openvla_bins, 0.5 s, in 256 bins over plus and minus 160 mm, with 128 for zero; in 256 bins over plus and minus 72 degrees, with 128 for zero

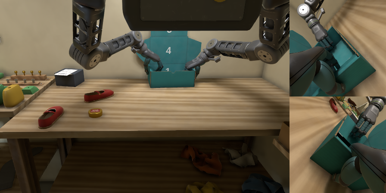R 262 -98 1258, -6 83 55, -100 -4 -6, 6, tips 15 36 123, 20 56 124, 4 57 124, -12 58 122. L 45 -136 1227, 0 83 55, -100 2 -4, 40, tips 15 -20 124, 21 -76 125, 4 -75 124, -13 -73 121. Base. Camera 397, 0 -93 -37

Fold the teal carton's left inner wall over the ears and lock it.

128 128 128 128 128 128 0 128 128 128 128 128 128 128 128 128 128 128 128 125 135 131 128 127 128 43 128 121 127 128 134 128 128 132 128 128 131 128 128 128 128
